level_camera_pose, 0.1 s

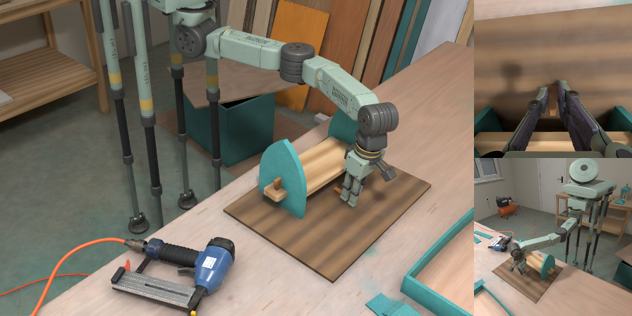R 294 848 990, -8 99 9, -75 0 -66, 17. Base. Camera 884, 0 59 80, 100 0 0
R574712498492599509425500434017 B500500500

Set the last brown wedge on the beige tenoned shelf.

R579706498493600504426497432000
